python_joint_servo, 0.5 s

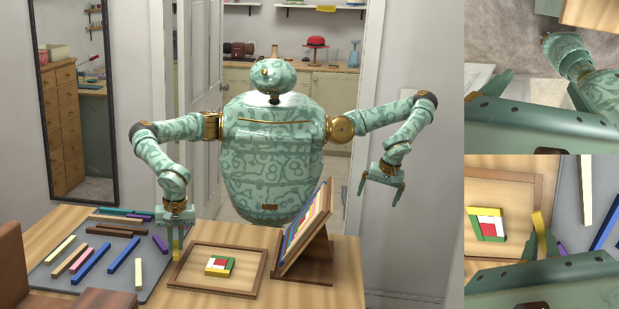R joints 110 41 -108 79 129 -96 55, 582 -283 76, 0 0 -100, 17 -99 0, 16. L joints 30 112 -27 138 142 -91 47, 259 361 111, -22 -15 -96, -21 -96 19, 110. Torso joints 277. Base. Camera 1842 -63 806, -94 -5 -33, -6 100 2
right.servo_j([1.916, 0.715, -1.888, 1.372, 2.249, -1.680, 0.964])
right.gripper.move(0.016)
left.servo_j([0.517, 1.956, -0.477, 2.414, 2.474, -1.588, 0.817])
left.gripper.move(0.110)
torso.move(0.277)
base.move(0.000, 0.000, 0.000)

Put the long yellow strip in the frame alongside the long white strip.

right.servo_j([1.906, 0.537, -1.932, 1.351, 2.247, -1.586, 1.367])
right.gripper.move(0.009)
left.servo_j([0.518, 1.957, -0.476, 2.415, 2.474, -1.587, 0.818])
